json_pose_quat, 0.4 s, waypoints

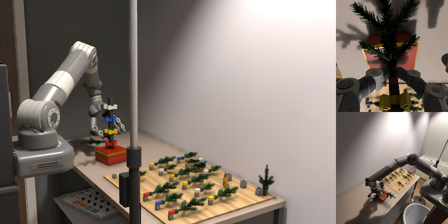R 477 468 894, 12 -34 -93, 99 12 8, 6, tips 0 -15 175, 30 94 176, 0 14 177, -30 94 176. Base. Camera -204 -1408 1436, 48 85 -21, 87 -49 1
{"arm": {"position": [0.477, 0.468, 0.894], "rotation": [0.161, 0.656, 0.732, -0.090], "gripper": 0.006, "thumb": [0.000, -0.015, 0.175], "index": [0.030, 0.094, 0.176], "middle": [0.000, 0.014, 0.177], "ring": [-0.030, 0.094, 0.176]}, "base": [0.000, 0.000, 0.000]}

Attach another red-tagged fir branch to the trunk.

{"arm": {"position": [0.477, 0.465, 0.884], "rotation": [0.153, 0.661, 0.730, -0.084], "gripper": 0.000, "thumb": [0.000, 0.004, 0.166], "middle": [0.000, -0.015, 0.162]}}
